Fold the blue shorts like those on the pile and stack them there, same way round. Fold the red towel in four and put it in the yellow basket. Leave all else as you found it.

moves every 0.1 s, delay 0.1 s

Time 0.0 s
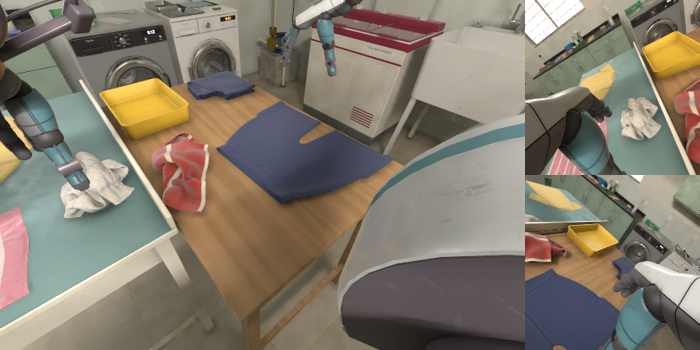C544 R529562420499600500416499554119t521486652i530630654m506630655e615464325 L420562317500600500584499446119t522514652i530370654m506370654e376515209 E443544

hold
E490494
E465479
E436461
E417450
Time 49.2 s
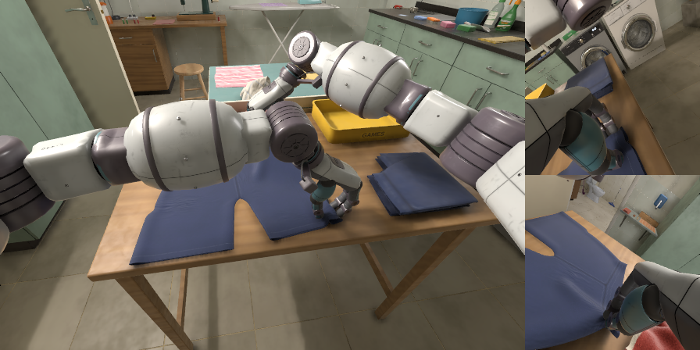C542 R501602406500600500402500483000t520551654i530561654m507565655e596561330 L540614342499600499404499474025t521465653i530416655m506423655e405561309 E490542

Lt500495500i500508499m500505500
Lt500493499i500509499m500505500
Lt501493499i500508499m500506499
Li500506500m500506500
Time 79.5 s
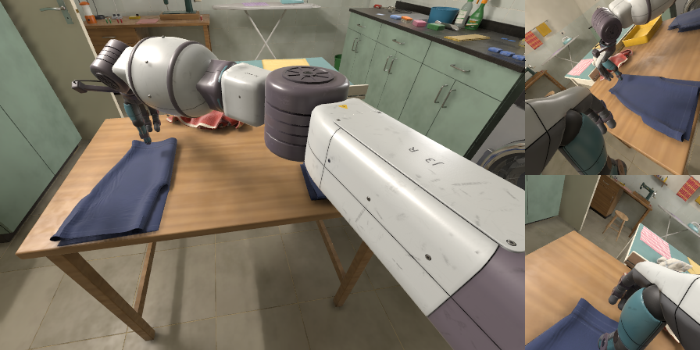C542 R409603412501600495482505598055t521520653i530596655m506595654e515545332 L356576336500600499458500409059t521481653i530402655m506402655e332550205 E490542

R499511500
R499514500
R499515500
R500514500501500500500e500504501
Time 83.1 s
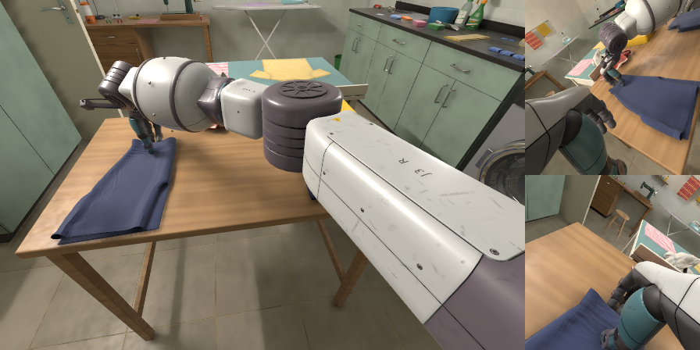C542 R408613412501600496482505598036t521527654i530586655m506581655e514550331 L356575335500600500458500409059t521481653i530402655m506402655e332550206 E490542

Ri500493500m500495500
Rt501506500i500493500m500494500
Ri500493500m500494500
Rt501506500i500492499m500494499
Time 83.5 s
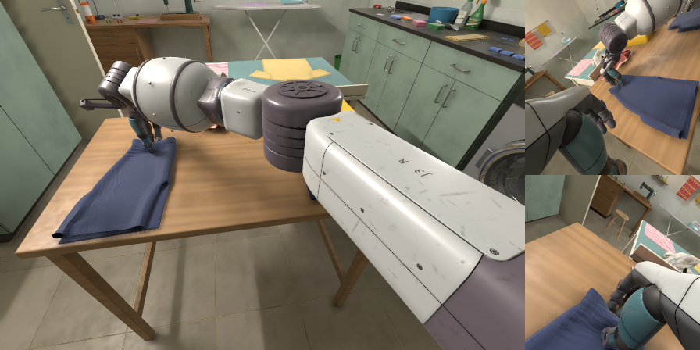C542 R408613412500600496482504598027t521530653i530580655m506576655e514550331 L356575335500600500458500409059t521481653i530402655m506402655e332550206 E490542

R501505500t501502499i500491499m500494499
Ri500492499m500494499
R500505501i500494500m500495500
R500505501t500501500i500494500m500495500
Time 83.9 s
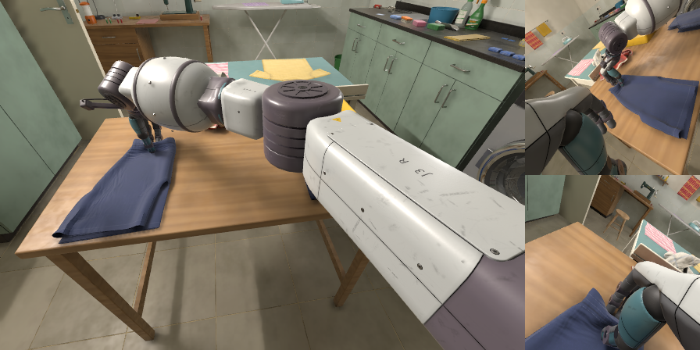C542 R408613412501600495482505598018t521531653i530571655m506568654e514550331 L356575335500600500458500409059t521481653i530402655m506402655e332550206 E490542

R500505500i500494500m500495500
Ri500493499m500494500
Rt500504500i500493499m500498500
R500506500t501517497i499490496m501496498
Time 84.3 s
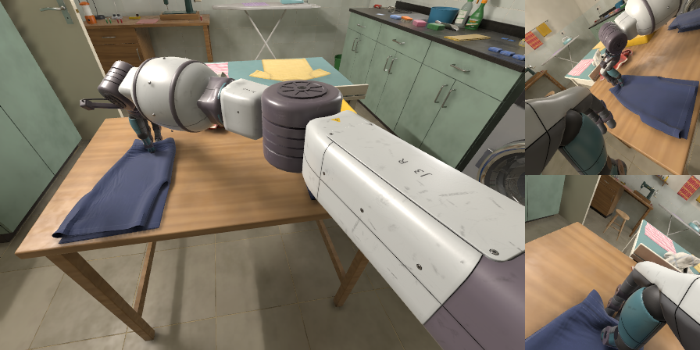C542 R408613412501600495482505598014t521531653i530566655m506564655e514550331 L356575335500600500458500409059t521481653i530402655m506402655e332550206 E490542

Rt503531491i499482492m501492495
Rt505541485i498476488m501488493
R501505501t505537486
Rm501490495
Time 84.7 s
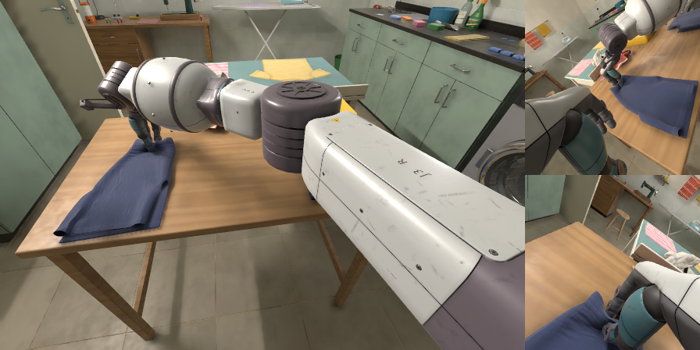C542 R408613412501600495482505598002t521536653i530559653m506560653e513550331 L356575335500600500458500409059t521481653i530402655m506402655e332550206 E490542

Rt504537486i498479490
R500506501t504538486m501490496
hold
Rt505539485i499478489
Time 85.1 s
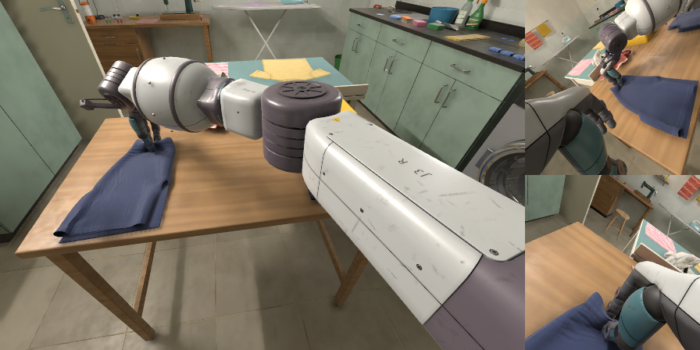C542 R408613412501600495482505598001t521537653i529559653m507558652e514550331 L356575335500600500458500409059t521481653i530402655m506402655e332550206 E490542

Rt505540485
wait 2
R501503501
R501500500
R501494499
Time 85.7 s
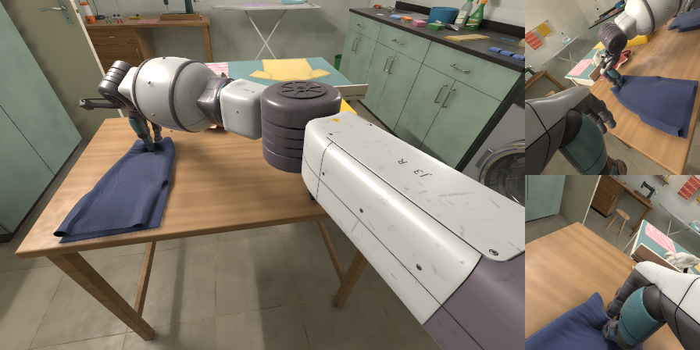C542 R408613412501600495482505598000t521537653i529559654m505557653e514550331 L356575335500600500458500409059t521481653i530402655m506402655e332550206 E490542

R502487499501500500500t505540484
R501481497502500500500
R501479495502500500500
R501479494503500501500
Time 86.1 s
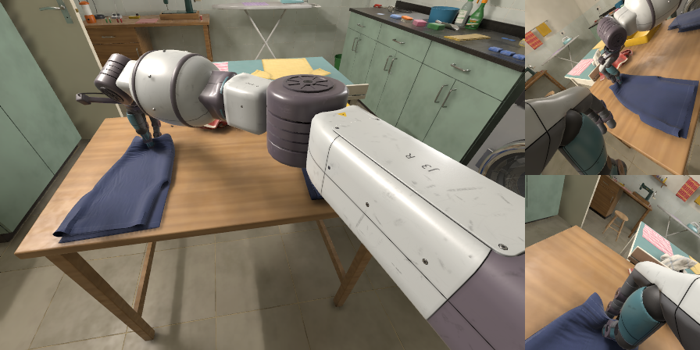C542 R409608411501600497482504598000t521538653i529559654m505557653e516548332 L356575335500600499458500409059t521481653i530402655m506402655e332550205 E490542

R502480493503500501500e511486505
R502479490503500500500
R502479489503500500500
R503481488502500501500
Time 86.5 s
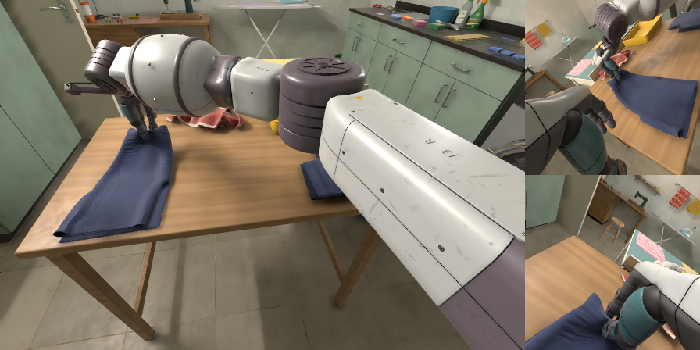C542 R409599407500600502482498598000t521538653i529559654m505558653e521542334 L356576335500600499458500409059t521481653i530402655m506402655e332550205 E490542

R503481488502500501500
R503482487502500500500
R502483486502500500500
R502484486503500500500e509488502
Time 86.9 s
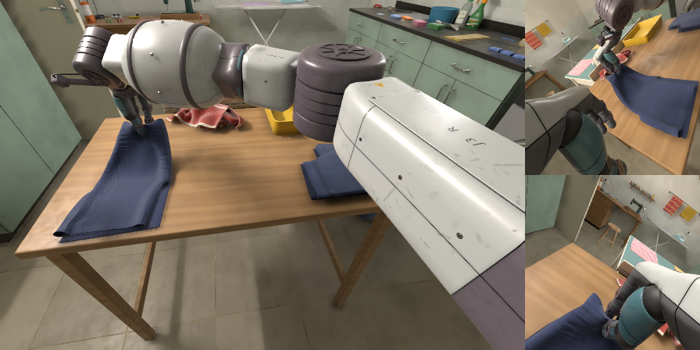C542 R411591402499600506482494598000t521538653i529559654m505558653e526538335 L356576335500600499458500409059t521481653i530402655m506402655e332550205 E490542

R503484485503500500500e509487502
R503485484502500500500e510489501
R502485483502500501500
R503487484502500500500
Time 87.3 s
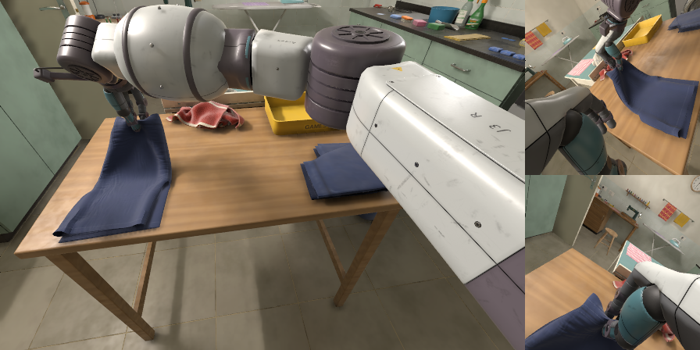C542 R412584396498599510482490598000t521538653i529559654m505558653e531533336 L356575335500600500458500409059t521481653i530402655m506402655e332550205 E490542

R503490485502500500500
R501493489
R500495493501500500500
hold
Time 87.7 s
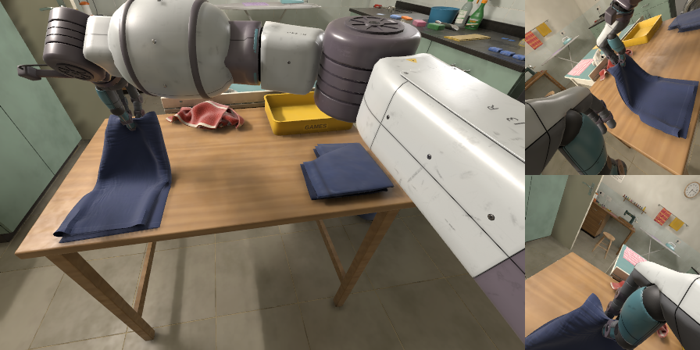C542 R413579390497599513482486597000t521538653i529559654m505558653e534531337 L356576335500600499458500409059t521481653i530402655m506402655e332550205 E490542

R501499499
hold
R500500500
hold
hold
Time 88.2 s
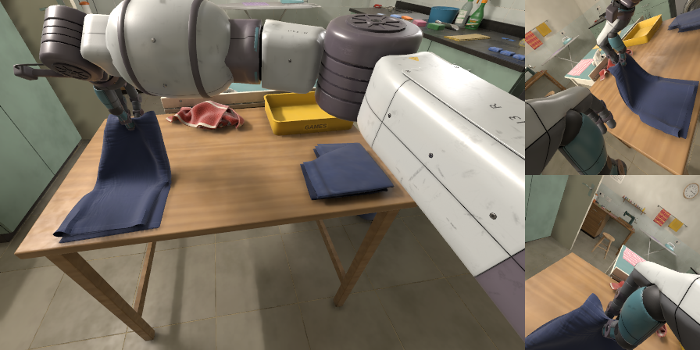C542 R413578389497599514482486597000t521538653i529559654m505558653e534531337 L356576335500600499458500409059t521481653i530402655m506402655e332550205 E490542

hold
R501498496
R502496492
R503493486501500500500
R503491480502500500500e507490500
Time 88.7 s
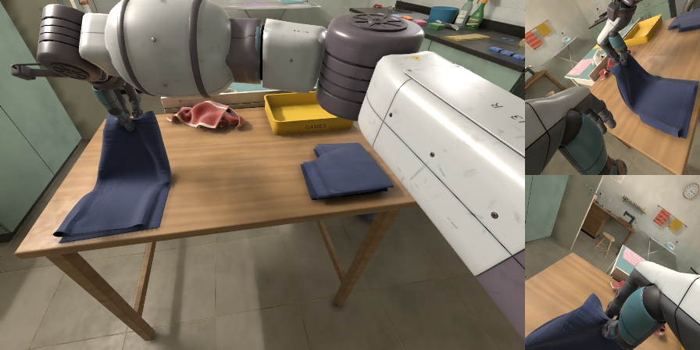C542 R413577386497599514482486597000t521538653i529559654m505558653e535530337 L356576335500600499458500409059t521481653i530402655m506402655e332550205 E490542

R504490475503500500500
R504491473502500500500
R504494471502500500500
R505496471502500500500e505494500
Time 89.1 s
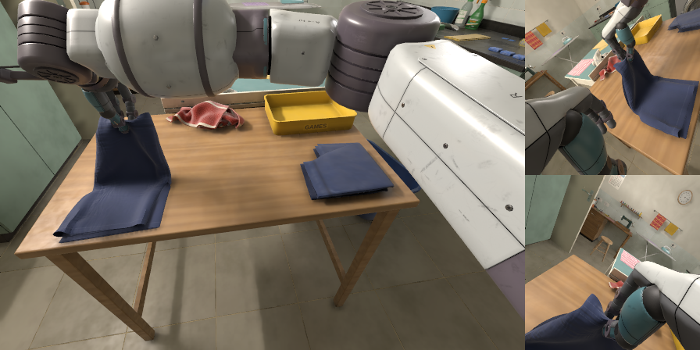C542 R415574377497598518482482597000t521538653i529559654m505558653e538527337 L356575335500600500458500409059t521481653i530402655m506402655e332550205 E490542

R505499471503500500500e506494500
R505501471503500500500e504496500
R504504470503500500500e501499500
R504505470503500500500
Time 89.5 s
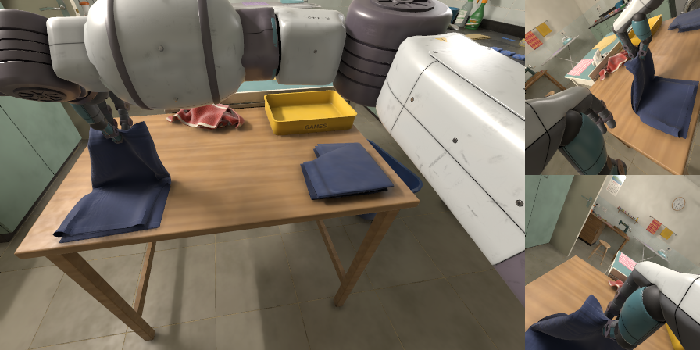C542 R417573365496597523482477596000t521538653i529559654m505558653e540525337 L356575335500600499458500409059t521481653i530402655m506402655e332550205 E490542

R504507470503500500500
R504509472503500500500e498501500
R504510473503500500500e497501500
R504511474503500500500e496503500
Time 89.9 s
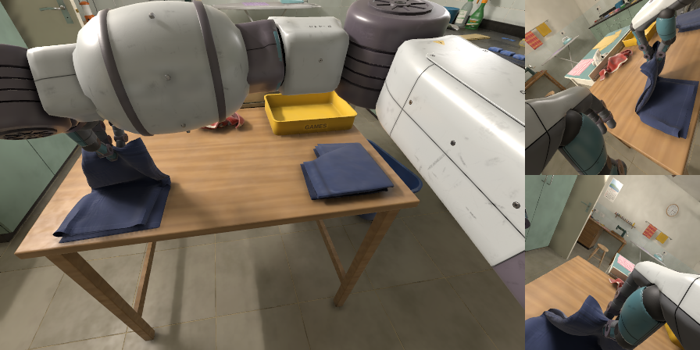C542 R419576352495596528483472594000t521538653i529559654m505558653e540526337 L356575335500600499458500409059t521481653i530402655m506402655e332550205 E490542

R504515474503500500500e495505500
R504518475504501501500e491505499
R503521477504501501500
R503522478504500500500
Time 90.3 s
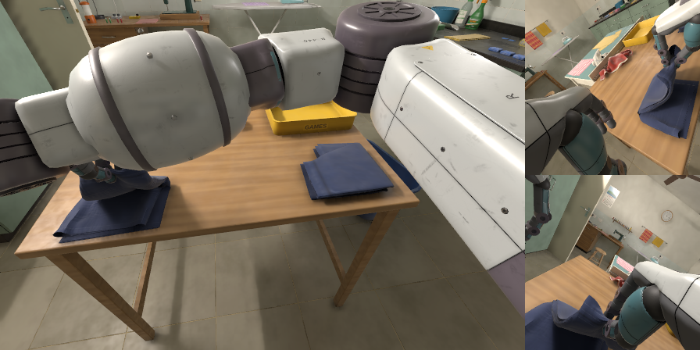C542 R421583340493594534484465592000t521538653i529559654m505558653e536529337 L356576335500600499458500409059t521481653i530402655m506402655e332550205 E490542

R503523479504500500500
R503523481503500500500e489511499
R503523482503500500500e490510499
R503524483503500500500e488512498
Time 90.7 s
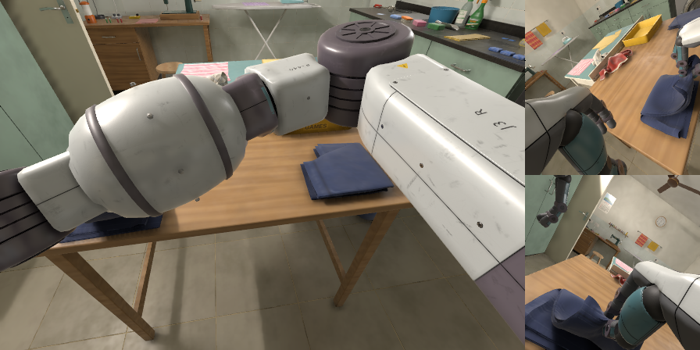C542 R422592332493592539484461590000t521539653i529559654m505558653e533533336 L356575335500600499458500409059t521481653i530402655m506402655e332550205 E490542

R502523486503500500500e489513498
R502521488503500500500e490514498
R502516492e494509499
R501511495501500500500
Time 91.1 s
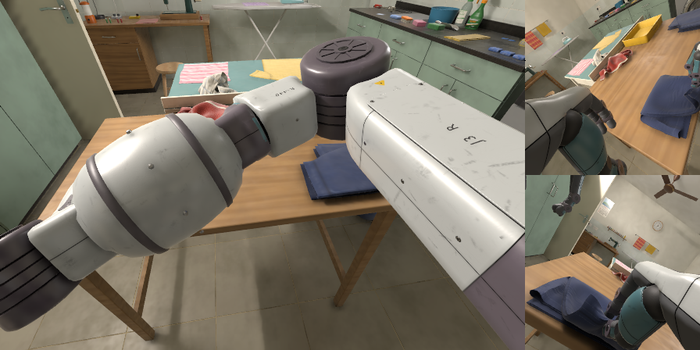C542 R424602326492590543484456588000t521539653i529560654m505558653e529539336 L356576335500600499458500409059t521481653i530402655m506402655e332550205 E490542

R501505498
hold
hold
hold
hold
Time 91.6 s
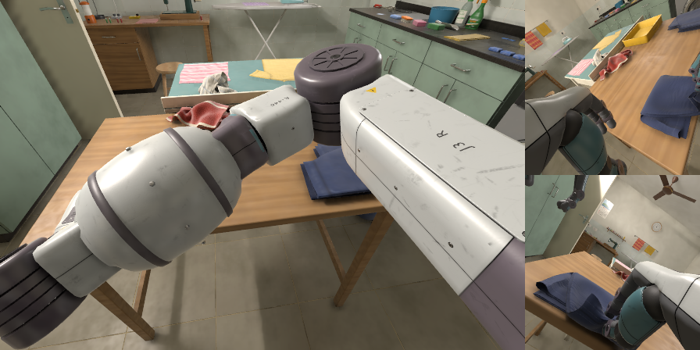C542 R424605325492589544484455588000t521539653i529560654m505558653e527540336 L356575335500600499458500409059t521481653i530402655m506402655e332550205 E490542

Rt504537486i499478489m502492495
R500500500501500501500t503527491i499490495m501501498
Rt501505498i500511501m500518502
R500500500500500500500t500489500i501525501m500525502
Rt501486501i501524501m501520501
Rt501484501i501523499m501517500
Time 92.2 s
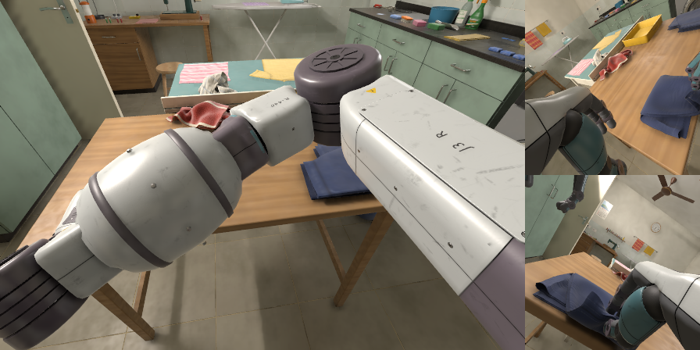C542 R424604325492589544484455588019t521537653i530575655m505577655e527540336 L356575335500600499458500409059t521481653i530402655m506402655e332550205 E490542

Rt500494500i500509499m500508499
Ri500502500
Rt500501500i500498500m500501500
Rt500501500
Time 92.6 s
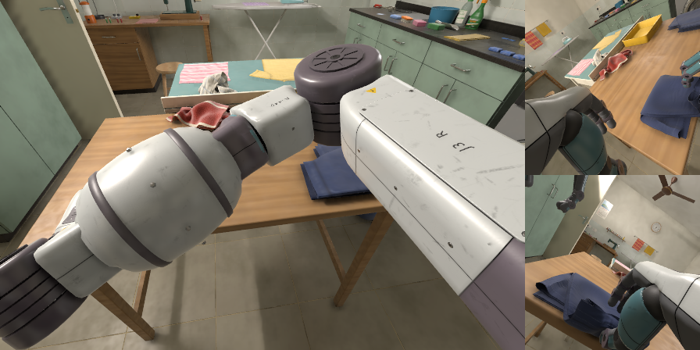C542 R424604325492589544484455588042t521527653i530589655m506588654e527540336 L356575335500600499458500409059t521481653i530402655m506402655e332550205 E490542

hold
R500501499498500500500
R500501496496500500500
R501501492493500499500
R502502488490499498500
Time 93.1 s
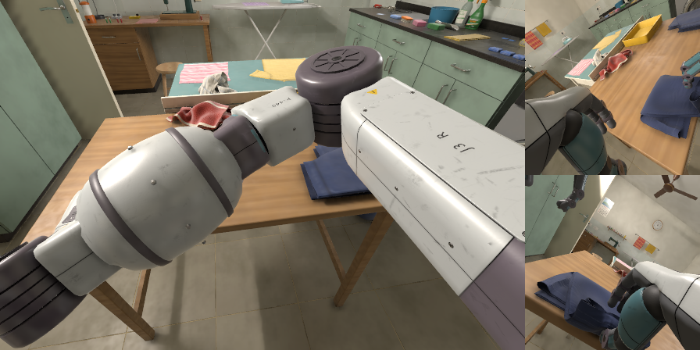C542 R424605324492590542484457589040t521527653i530588654m506588654e528541336 L356575335500600499458500409059t521481653i530402655m506402655e332550205 E490542

R503502484488497498500e509504502
R504502481487497498500e509504502
R504501477487497497500e506506501
R504501475488496497500e506508501
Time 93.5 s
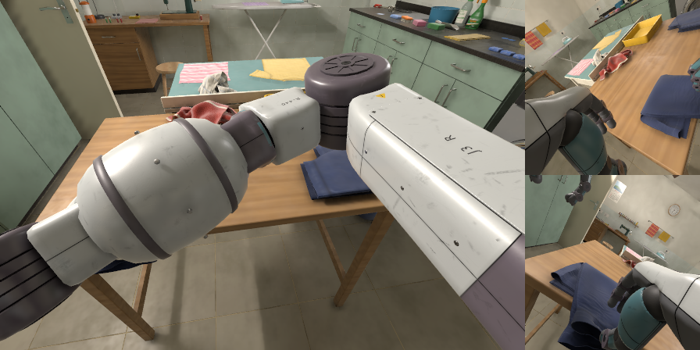C542 R425606317494596526480473594040t521527653i530588654m506588654e531543336 L356575335500600499458500409059t521481653i530402655m506402655e332550205 E490542

R506501476489495497500e507507501
R508500477490495497500e507505501
R510496480492494498500e511502502
R514491484494493498500e516496503
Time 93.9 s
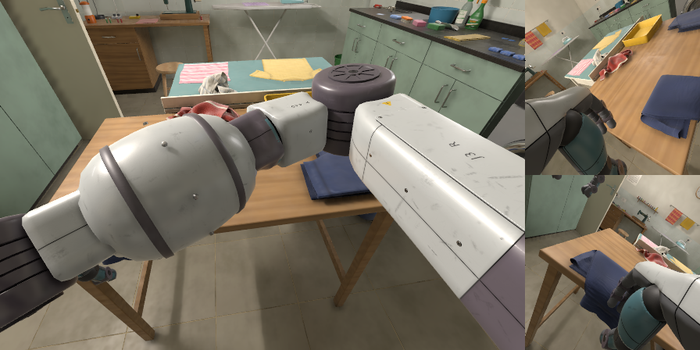C542 R428606306497600510473490596040t521527653i530588654m506588654e534546337 L356576335500600499458500409059t521481653i530402655m506402655e332550205 E490542

R519485489496492499500
R521481493496492499500i500501500
R521482498497492499500
R518484503498493499500t500499500m500501500
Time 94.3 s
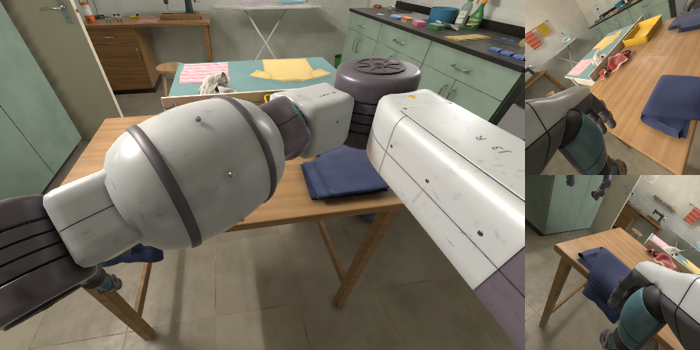C542 R436601300499600503462497592040t521527653i530588654m506588654e543544338 L356576335500600500458500409059t521481653i530402655m506402655e332550205 E490542

R517486506498494499500i500501500
R516486507499494499500t500498500i500502500m500502500e528489501
R517487508500494500500e530488500
R518487508500495500500m500502500
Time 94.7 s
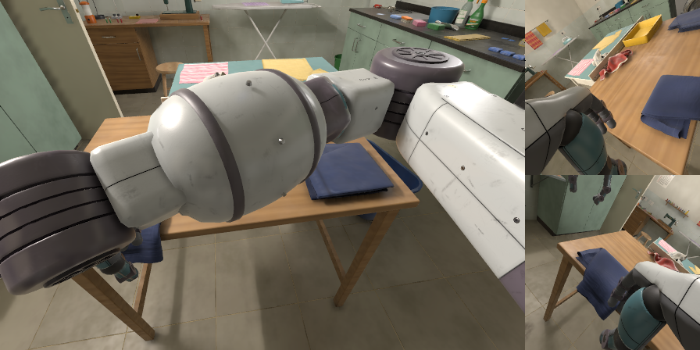C542 R444594302500600501453499588042t521526653i530590654m506589655e555540339 L356576335500600500458500409059t521481653i530402655m506402655e332550205 E490542

R519487509499495500500t500499500i500501500
R519487509500495500500t500498500i500501500m500502500
R520488509500495500500i500502500
R520488510500495500500i500501500
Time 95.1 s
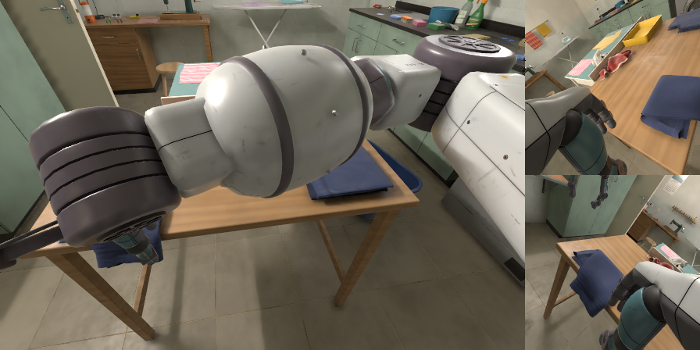C542 R452588305499600501446499584046t521525653i530591654m506591655e569537338 L356576335500600500458500409059t521481653i530402655m506402655e332550205 E490542

R521489510500494500500t500498500i500502500m500502500e535493493
R521489510499494500500e536493492
R522489511499495500500t500498500i500502500m500502500e535495490
R523489511500495500500
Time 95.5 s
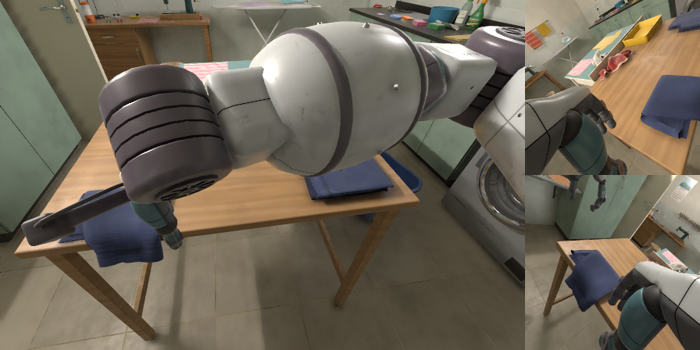C542 R462583310499600500438499578050t521523653i530593654m506594655e588534334 L356575335500600500458500409059t521481653i530402655m506402655e332550205 E490542

R524489512500495500500t500498500i500502500m500501500
R525490512500495500500i500501500m500501500
R525491513500495500500t500498500i500502500m500502500
R525492512500495500500i500501500
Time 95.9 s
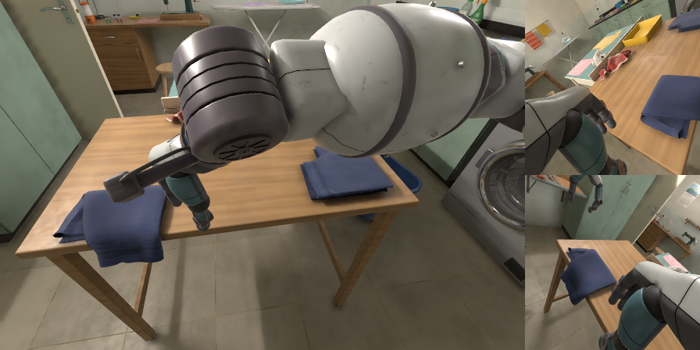C542 R471579315499600501433499574053t521521653i530595654m506595655e600534330 L356576335500600500458500409059t521481653i530402655m506402655e332550205 E490542

R526491513500494500500t500498500i500502500m500502500e536496481
R527491513499494500500
R526493513499495500500t501498500i500502500m500502500
R523495511500496500500m500501500
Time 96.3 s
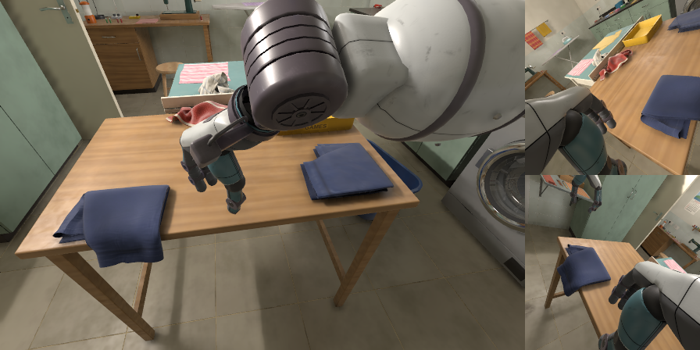C542 R482575320499600500426499568057t521520653i530597654m506597655e616533322 L356576335500600500458500409059t521481653i530402655m506402655e332550205 E490542

R516496509
R510497506500499499500t500499500
R505499503
hold
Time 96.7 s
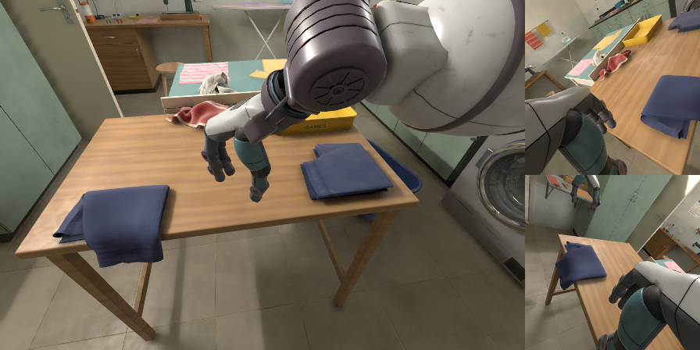C542 R490573324499600500424499565059t522519653i530598654m506598655e625534317 L356576335500600500458500409059t521481653i530402655m506402655e332550205 E490542

hold
hold
R504499500500499500500 L503500502500498500500
R510499501 L508500504500497501500m500501500
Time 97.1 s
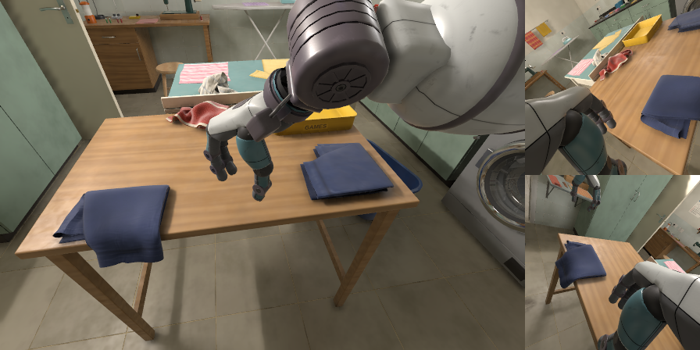C542 R490573325500600500423500564059t521518653i530598654m506598655e626534316 L356576336500600499458500409059t521481653i530402655m506402655e332550205 E490542

R518498503 L515500506499496501500
R525496505500499500500 L520501508499495500500t501500500i500501500
R531495506500498500500e530498474 L524502509499493500500
R534494507 L525503510498492501500t500499500m500501500
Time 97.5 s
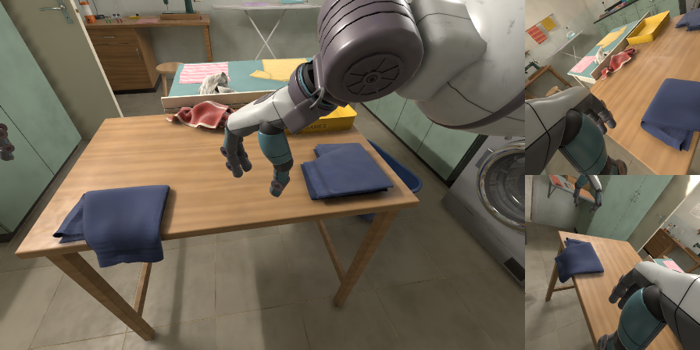C542 R499572326500600500422499563059t521518653i530598654m506598655e633535311 L363576338500600498465498406059t521482653i530402655m506403655e332552209 E490542

R535493508500498500500 L527503510498492501500t500499500e502504518
R535494509499498500500 L527504511499492501500t500498500i500501500m500501500e503504519
R535494509499498500500 L527506510499492500500t500497500i500502500m500501500
R534494509 L526507510498492500500t500499500m500501500
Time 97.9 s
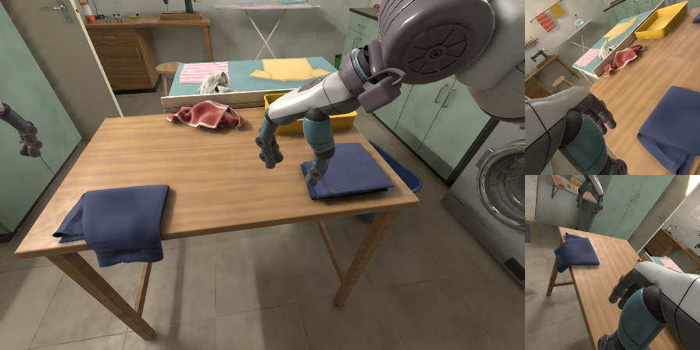C542 R514569330499600500420500561059t521518653i530598654m506598655e646535298 L375578343499600496477496403057t521481653i530403655m506403655e333554216 E490542

R534494510500499500500 L525508510498492501500t500498500i500502500m500502500
R534494511500498500500 L525508509498492501500t500501500i500501500m500501500
R534494511 L525509509498492500500t500499500
R533493511500499499500 L525509509499492500500i500501500m500501500
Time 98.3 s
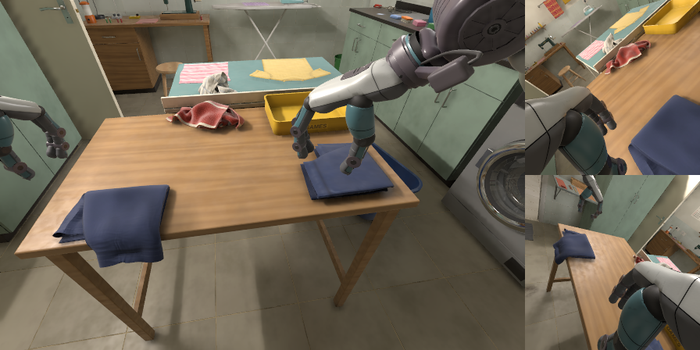C542 R529566334499600500419499559059t521518653i530598654m506598655e656536284 L386581347499600492489492401054t521479653i530405655m506405655e336558225 E490542

R533493511500498499500 L525510508499493501500
R533493512500498500500e512498477 L524511508498493501500
R533493512500498500500e511497478 L524513508498492500500
R533493513500497500500 L524516508498492500500e508508520
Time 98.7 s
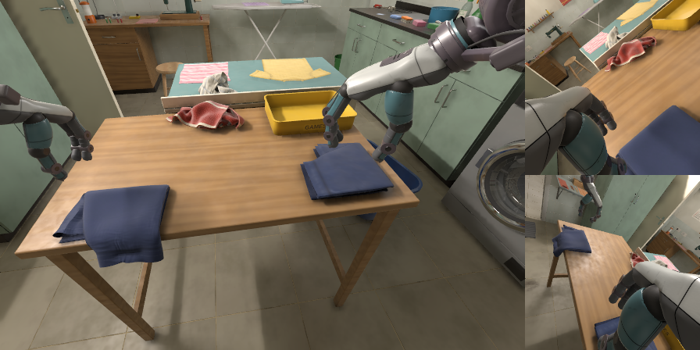C542 R544563339499600500417499556059t521518653i530598654m506598655e662537274 L397586351500599490501490401053t522479653i530406655m506406655e339562235 E490542

R532493513500496499500 L524521507498493500500
R531493513500496499500 L523524507499493500500
R529493512500497500500 L521525506499493500500
R525494511500497500500 L518523505499494500500
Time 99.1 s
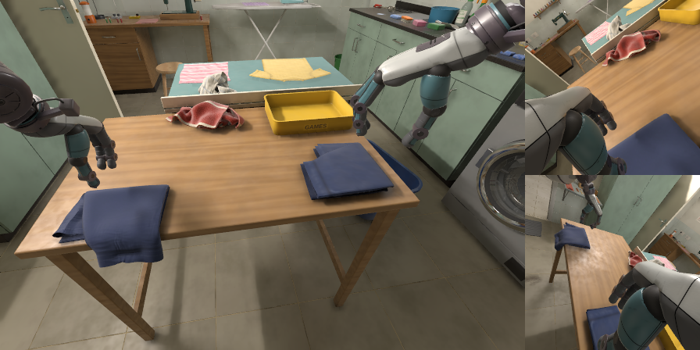C542 R558560345500600500414500551059t521518653i530598654m506598655e666537266 L407595353501599488512488402052t522479653i530406655m506406655e343567244 E490542

R519496508 L513517504499496500500
R512498505 L508511502500497500500
R505498503 L503505501
R501499501 L501502500500500500500
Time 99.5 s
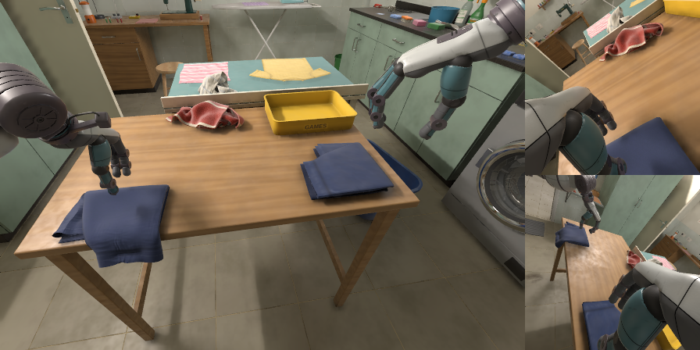C542 R565558348499600500413500550059t521518653i530598654m506598655e667537263 L412602355502599487519487403052t522479653i530406655m506406655e346571248 E490542

R500500500500499500500
hold
hold
L500503500
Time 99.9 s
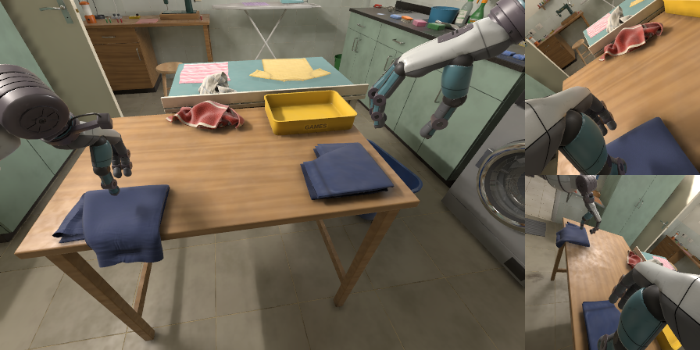C542 R565558348499600500413500549059t521518653i530598654m506598655e667537263 L412602355502599487518486403052t522479653i530406655m506406655e346572248 E490542

L499506500
L499511501
L500515501
L501516501
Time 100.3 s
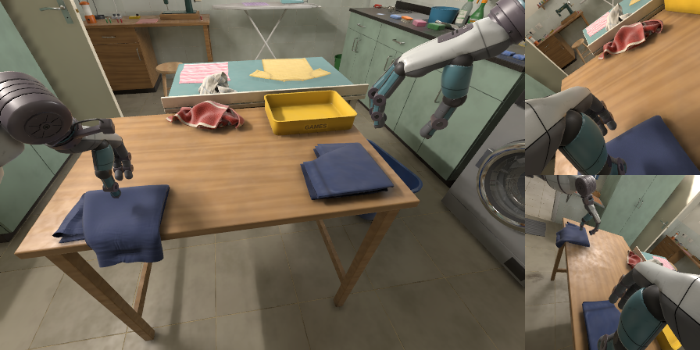C542 R565558348499600500413500549059t521518653i530598654m506598655e667537263 L412605355502599486518486403052t522479653i530406655m506406655e346573248 E490542

L500515502e500502498
L500512501
L500508501
L500504500
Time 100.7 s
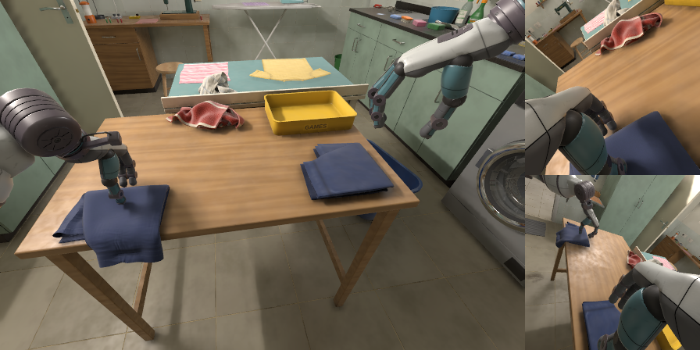C542 R565558348499600500413500549059t521518653i530598654m506598655e667537263 L412611356502599487518486403052t522479653i530406655m506406655e346575247 E490542

hold
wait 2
L500501500
L500503500
L500504499
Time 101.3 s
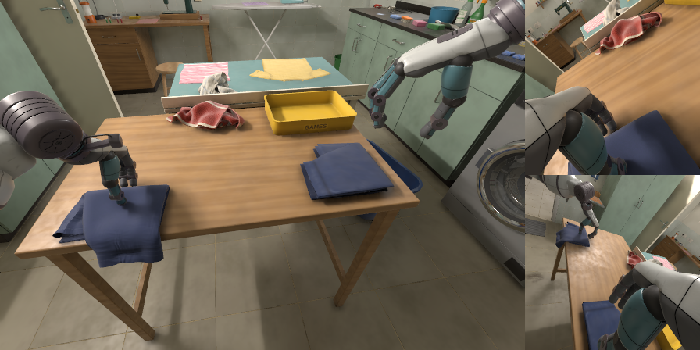C542 R565558348499600500413500549059t521518653i530598654m506598655e667537263 L412612356502599487518486403052t522479653i530406655m506406655e346575247 E490542

L500505499
L500504500
L500504500
L500504499
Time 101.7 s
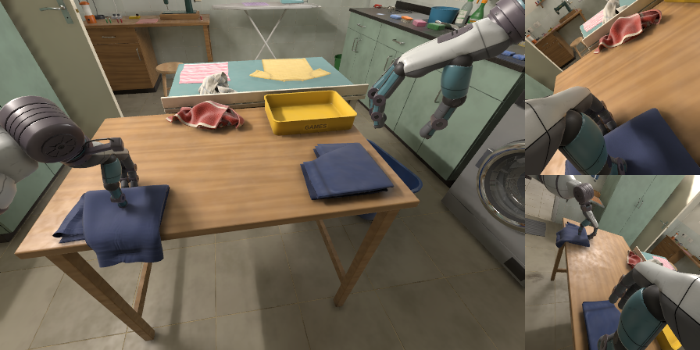C542 R565558348499600500413500549059t521518653i530598654m506598655e667537263 L412614355502599487518486403052t522478653i530406655m506406655e346576246 E490542

L500505499
L500505499499501500500
hold
hold
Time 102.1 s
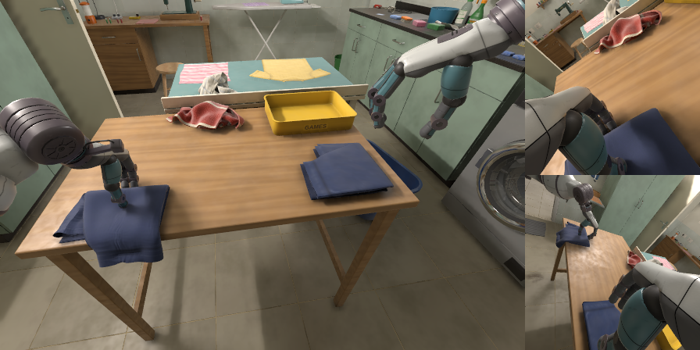C542 R565558348499600500413499549059t521518653i530598654m506598655e667537264 L412614356502599487518487402052t522478653i530406655m506406655e346576246 E490542

hold
Li499499500
hold
Lt499500500
Lt500497500i500503500m500504500
Lt500495500i501504500m500505500
Lm500505500
